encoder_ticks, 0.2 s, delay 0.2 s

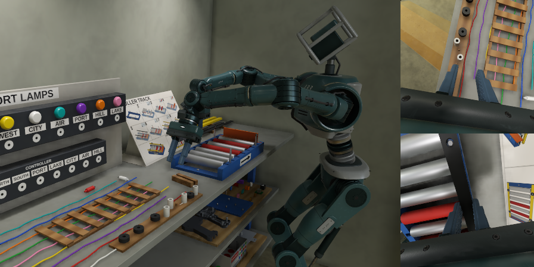R joints 101 4 -109 53 -70 82 -19, 579 -32 943, 0 0 -100, 90 -43 0, 21. L joints 111 45 -123 71 -102 77 91, 604 447 973, 23 46 -85, 90 -44 0, 34. Torso joints 357. Base. Camera 449 1520 1365, 7 -96 -27, -100 -8 4
3197,2094,802,2650,1254,2981,1833,21,3308,2554,651,2856,888,2923,3083,34,357,0,0,2048

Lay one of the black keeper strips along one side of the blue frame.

3190,2094,799,2652,1249,2973,1835,9,3308,2555,651,2856,888,2923,3083,34,357,0,0,2048
